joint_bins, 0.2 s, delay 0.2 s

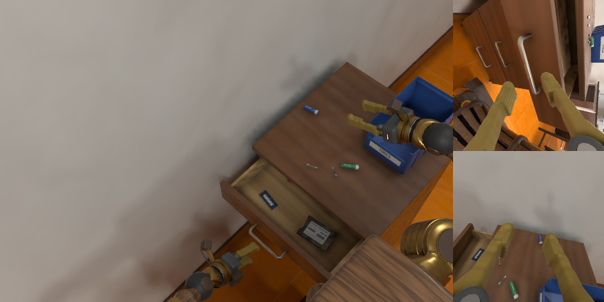R joints 114 127 74 141 65 35 24, 367 -455 373, 93 6 -36, 4 -100 -7, 44. L joints 70 25 67 95 122 10 28, 390 -66 74, 0 -83 -56, 0 -56 83, 38. Torso joints 288. Camera 35 233 1403, 41 -31 -85, -70 -71 -7

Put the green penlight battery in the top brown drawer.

122 127 105 121 113 120 125 114 128 128 128 128 128 128 128 97 128
